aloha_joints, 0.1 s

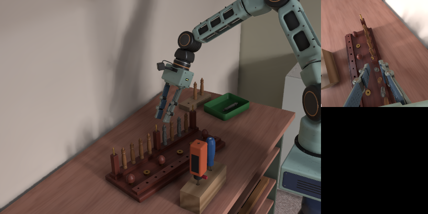R joints 45 46 44 95 -1 45 -85, 580 1 162, 14 47 -87, 96 -28 0, 30. Torso joints 429. Base. Camera -139 1143 938, 47 -74 -48, -85 -52 -4
[0.788, 0.804, 0.773, 1.662, -0.017, 0.791, -1.480, 0.22, 0.429, 0.000, 0.000, 0.000]

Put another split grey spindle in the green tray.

[0.786, 0.835, 0.772, 1.646, -0.033, 0.803, -1.516, 0.22, 0.429, 0.000, 0.000, 0.000]
